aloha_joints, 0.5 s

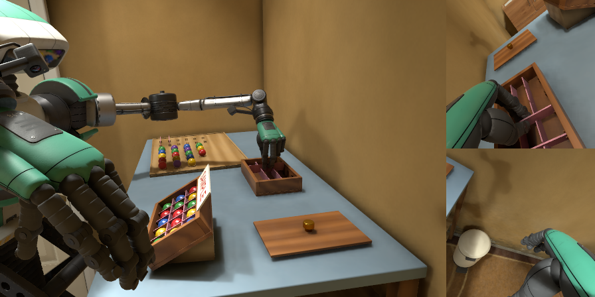R joints 114 82 -75 108 -97 81 -154, 520 -377 216, 0 0 -100, 100 0 0, 96, tips 15 -12 123, 21 106 124, 4 106 125, -13 107 122, -28 104 102. L joints 93 50 -74 49 120 -79 -71, 636 351 48, 0 -9 -100, -40 91 -8, 0, tips 16 -39 124, 24 -51 126, 6 -53 125, -10 -41 56, -22 -41 51. Torso joints 170. Base. Camera 700 -593 377, -20 94 -28, 98 19 -5
[1.631, 0.874, -1.298, 0.848, 2.093, -1.385, -1.247, 0.00, 0.016, -0.039, 0.124, 0.024, -0.051, 0.126, 0.006, -0.053, 0.125, -0.010, -0.041, 0.056, -0.022, -0.041, 0.051, 1.995, 1.429, -1.316, 1.879, -1.686, 1.415, -2.691, 1.00, 0.015, -0.012, 0.123, 0.021, 0.106, 0.124, 0.004, 0.106, 0.125, -0.013, 0.107, 0.122, -0.028, 0.104, 0.102, 0.170, 0.000, 0.000, 0.000]

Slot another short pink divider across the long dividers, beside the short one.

[1.633, 0.876, -1.343, 0.847, 2.125, -1.358, -1.267, 0.00, 0.018, -0.050, 0.121, 0.022, -0.046, 0.123, 0.006, -0.049, 0.123, -0.010, -0.041, 0.056, -0.021, -0.041, 0.052, 1.998, 1.429, -1.314, 1.878, -1.685, 1.418, -2.691, 1.00, 0.015, -0.012, 0.123, 0.021, 0.106, 0.124, 0.004, 0.106, 0.125, -0.013, 0.107, 0.122, -0.028, 0.104, 0.102, 0.169, 0.000, 0.000, 0.000]
